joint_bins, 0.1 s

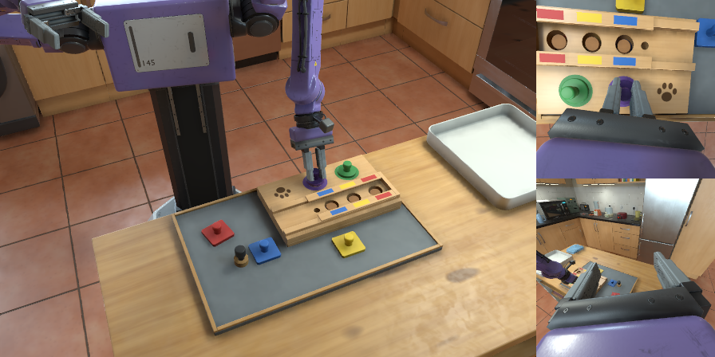R joints 145 80 76 138 -81 -41 -143, 435 -124 480, 74 66 -15, 67 -72 18, 94. L joints 155 18 -10 133 32 12 128, 454 334 73, 45 6 -89, 13 -99 0, 20. Torso joints 689. Camera 1353 145 901, -74 6 -67, 12 99 -4

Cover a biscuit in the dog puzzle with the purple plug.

128 128 128 128 128 128 128 255 127 129 129 128 127 130 128 34 128
